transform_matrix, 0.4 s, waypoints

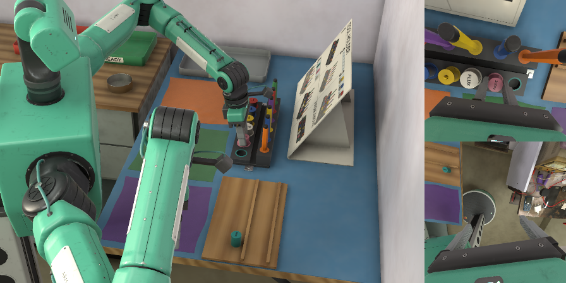R 277 -325 334, -8 0 -100, -1 -100 0, 110. L 558 280 43, 16 -7 -98, -35 -94 0, 31. Base. Camera 209 -1170 1158, 14 78 -60, 99 -17 0
right matrix: 0.997 -0.008 -0.077 0.277 -0.008 -1.000 0.000 -0.325 -0.077 0.000 -0.997 0.334; gripper: 0.110
left matrix: 0.921 -0.352 0.165 0.558 -0.346 -0.936 -0.066 0.280 0.177 0.004 -0.984 0.043; gripper: 0.031
base: 0.000 0.000 0.000

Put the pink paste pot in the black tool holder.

right matrix: 0.997 -0.008 -0.077 0.277 -0.008 -1.000 0.001 -0.325 -0.077 -0.001 -0.997 0.334
left matrix: 0.921 -0.352 0.164 0.558 -0.346 -0.936 -0.065 0.280 0.177 0.003 -0.984 0.040; gripper: 0.028
